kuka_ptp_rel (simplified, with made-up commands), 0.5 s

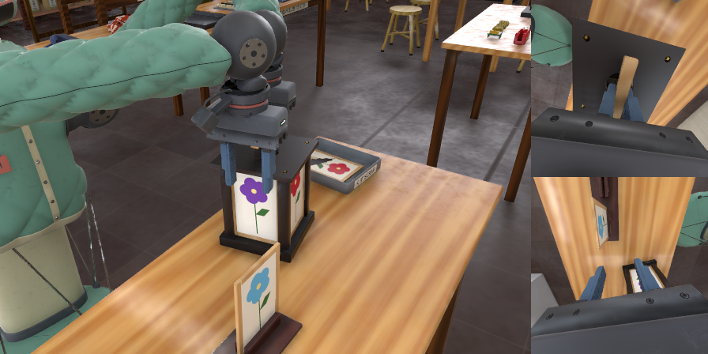R joints 117 7 -97 75 -64 94 -46, 791 173 279, 0 -1 -100, -92 -39 0, 51. L joints -20 135 27 115 128 -74 150, 648 349 235, 0 1 -100, 92 39 0, 16. Torso joints 456. Camera 1254 -232 657, -62 59 -52, 70 71 -2

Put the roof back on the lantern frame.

L: PTP_REL {A1 0.31, A2 0.02, A3 0.07, A4 -0.16, A5 0.26, A6 -0.38, A7 -0.14}
L: GRIP(50.1)
